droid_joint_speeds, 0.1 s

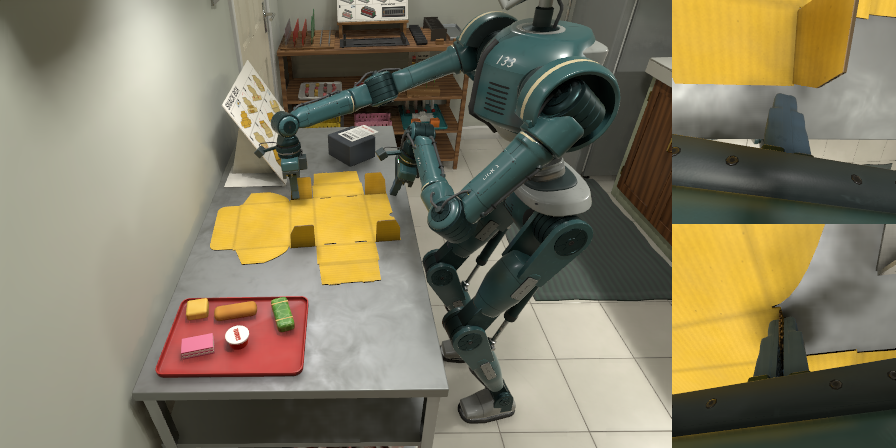R joints 69 6 -65 34 66 -85 25, 608 -111 822, -5 10 -99, -1 -99 -10, 2. L joints 43 7 -81 109 30 -91 81, 321 -95 817, 25 -23 -94, -17 -97 19, 0. Torso joints 398. Base. Camera 561 1042 1533, -5 -81 -58, -100 8 -4

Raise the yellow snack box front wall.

[0.03, 0.08, 0.02, 0.19, 0.00, -0.12, 0.09, 1.00, 0.00, 0.00, 0.00, 0.00, 0.00, 0.00, 0.00, 1.00, 0.000, 0.000, 0.000, 0.00]
